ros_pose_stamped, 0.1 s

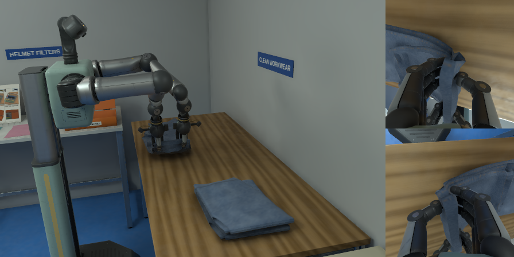R 423 51 882, 3 24 -97, 2 97 24, 11, tips 0 -13 143, 23 10 145, 0 16 147, -23 12 146. L 553 53 883, -3 24 -97, -2 -97 -24, 11, tips 0 10 142, 23 -14 145, 0 -19 146, -23 -14 145. Base. Camera 255 -1683 1558, 19 93 -32, 98 -22 -5
right_pose: {position: {x: 0.4226, y: 0.0509, z: 0.8823}, orientation: {x: 0.010, y: 0.993, z: 0.120, w: 0.012}}
right_gripper: {position: 0.0115}
right_thumb: {thumb_x: 0.0000, thumb_y: -0.0131, thumb_z: 0.1429}
right_index: {index_x: 0.0230, index_y: 0.0099, index_z: 0.1454}
right_middle: {middle_x: 0.0000, middle_y: 0.0161, middle_z: 0.1467}
right_ring: {ring_x: -0.0230, ring_y: 0.0124, ring_z: 0.1461}
left_pose: {position: {x: 0.5532, y: 0.0532, z: 0.8835}, orientation: {x: -0.992, y: 0.008, z: 0.018, w: 0.123}}
left_gripper: {position: 0.0109}
left_thumb: {thumb_x: 0.0000, thumb_y: 0.0097, thumb_z: 0.1417}
left_index: {index_x: 0.0230, index_y: -0.0135, index_z: 0.1453}
left_middle: {middle_x: 0.0000, middle_y: -0.0189, middle_z: 0.1464}
left_ring: {ring_x: -0.0230, ring_y: -0.0139, ring_z: 0.1451}
base: {forward: 0.0000, left: 0.0000, turn_left: 0.000}

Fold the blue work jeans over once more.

right_pose: {position: {x: 0.4226, y: 0.0374, z: 0.9035}, orientation: {x: 0.010, y: 0.994, z: 0.107, w: 0.011}}
right_gripper: {position: 0.0000}
right_thumb: {thumb_x: 0.0000, thumb_y: 0.0032, thumb_z: 0.1354}
right_index: {index_x: 0.0230, index_y: 0.0028, index_z: 0.1422}
right_middle: {middle_x: 0.0000, middle_y: 0.0031, middle_z: 0.1417}
right_ring: {ring_x: -0.0230, ring_y: 0.0022, ring_z: 0.1419}
left_pose: {position: {x: 0.5534, y: 0.0396, z: 0.9046}, orientation: {x: -0.994, y: 0.004, z: 0.019, w: 0.110}}
left_gripper: {position: 0.0000}
left_thumb: {thumb_x: 0.0000, thumb_y: -0.0039, thumb_z: 0.1352}
left_index: {index_x: 0.0230, index_y: -0.0063, index_z: 0.1425}
left_middle: {middle_x: 0.0000, middle_y: -0.0070, middle_z: 0.1425}
left_ring: {ring_x: -0.0230, ring_y: -0.0064, ring_z: 0.1424}
